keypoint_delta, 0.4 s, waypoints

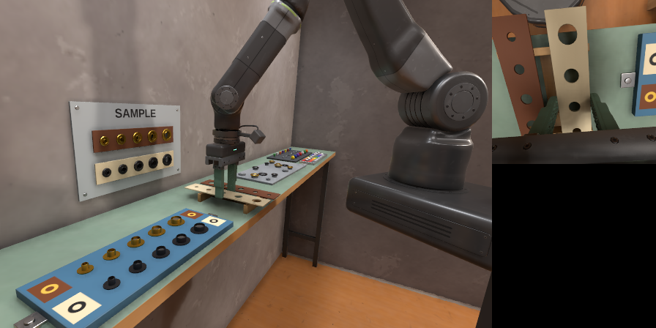R -42 206 617, 0 100 0, -47 0 -88, 45. Base. Camera 244, 1 22 98, 100 -5 0

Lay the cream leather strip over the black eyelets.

R473483415476500503523500498 B500500500
